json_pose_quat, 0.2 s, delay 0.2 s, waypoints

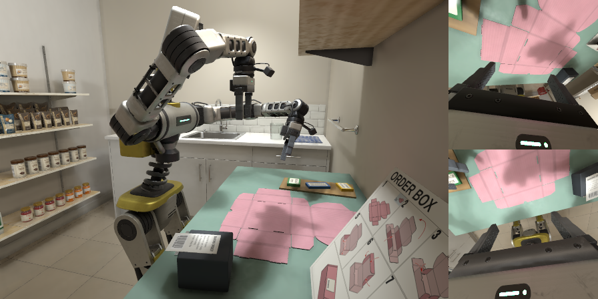R 341 -21 348, 0 0 -100, 0 -100 0, 110. L 468 178 177, -19 -45 -87, 23 -89 40, 110. Base. Camera 539 -848 405, -30 93 -20, 95 31 0
{"right": {"position": [0.341, -0.021, 0.348], "rotation": [0.000, -1.000, 0.001, 0.000], "gripper": 0.110}, "left": {"position": [0.468, 0.178, 0.177], "rotation": [0.221, 0.964, 0.092, -0.117], "gripper": 0.110}, "base": [0.000, 0.000, 0.000]}

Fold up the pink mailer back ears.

{"right": {"position": [0.341, -0.022, 0.348]}, "left": {"position": [0.502, 0.152, 0.162], "rotation": [0.109, 0.992, 0.046, -0.052]}}
